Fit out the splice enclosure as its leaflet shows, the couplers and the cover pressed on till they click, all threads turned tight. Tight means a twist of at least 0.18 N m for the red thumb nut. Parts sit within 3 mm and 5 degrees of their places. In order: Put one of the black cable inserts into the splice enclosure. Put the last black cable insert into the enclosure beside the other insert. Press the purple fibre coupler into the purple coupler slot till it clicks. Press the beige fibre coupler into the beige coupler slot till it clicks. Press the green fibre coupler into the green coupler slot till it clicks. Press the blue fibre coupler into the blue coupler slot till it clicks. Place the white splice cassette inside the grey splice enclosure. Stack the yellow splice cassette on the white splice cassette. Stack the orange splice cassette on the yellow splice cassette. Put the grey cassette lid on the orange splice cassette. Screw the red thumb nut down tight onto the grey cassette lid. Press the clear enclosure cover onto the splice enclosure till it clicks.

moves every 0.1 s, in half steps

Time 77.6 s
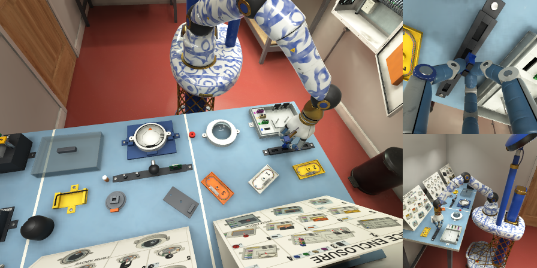C557 R593662343500600500482500598004t500486646i505505643m494505643e537555379

R461456556503500503500
R444472577503498503500t500524485i485483486
R437492584505498503500t500523487i479486483m520487484
R448510569
R466518546
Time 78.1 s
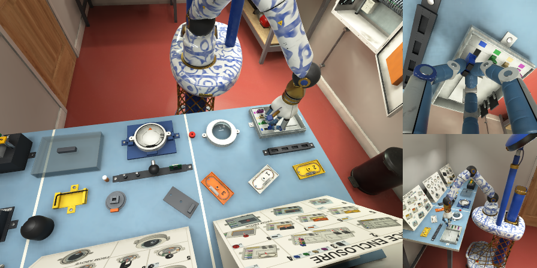C557 R580659361498600502482498598004t500486646i505506643m494506643e529541388

R485514523
R495506507501500502500
hold
hold
hold
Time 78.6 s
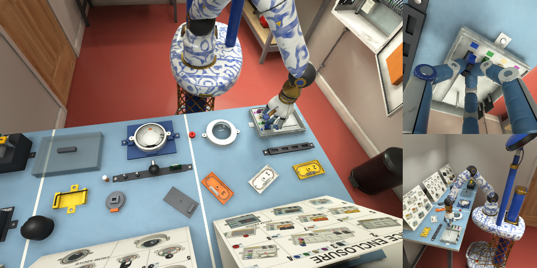C557 R579660363497600503482497598004t500486646i505506643m494506643e529541388

R500502500497500497500
R500506500495500494500
R498506501
R498506501497500500500
R500504500
